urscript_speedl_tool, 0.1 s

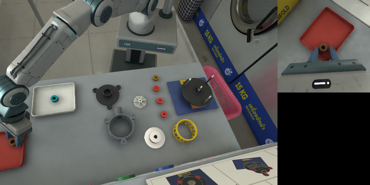R -366 623 116, -27 87 -40, -83 0 56, 37. Camera 1463, 10 88 46, 99 -11 0

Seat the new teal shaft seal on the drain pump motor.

speedl(in_tool([0.047, 0.001, -0.084, 0.00, 0.00, 0.00]), a=5)
rq_move(170)
